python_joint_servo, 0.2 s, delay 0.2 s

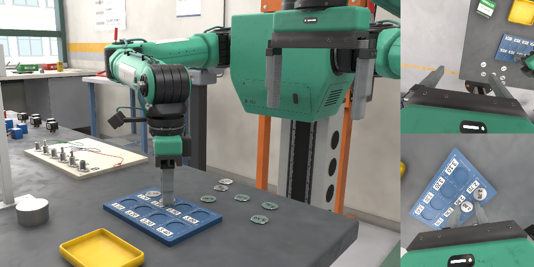R joints 85 4 -92 73 86 -87 107, 627 77 23, 0 -1 -100, -62 -78 1, 35. L joints 84 51 -60 94 88 -116 42, 602 344 223, 0 0 -100, 0 -100 0, 110. Torso joints 581. Camera 1060 563 298, -71 -66 -23, -68 73 1
right.servo_j([1.485, 0.074, -1.597, 1.266, 1.496, -1.518, 1.866])
right.gripper.move(0.035)
left.servo_j([1.470, 0.890, -1.046, 1.643, 1.533, -2.019, 0.729])
left.gripper.move(0.110)
torso.move(0.581)

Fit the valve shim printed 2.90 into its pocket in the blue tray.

right.servo_j([1.489, 0.083, -1.593, 1.282, 1.498, -1.524, 1.871])
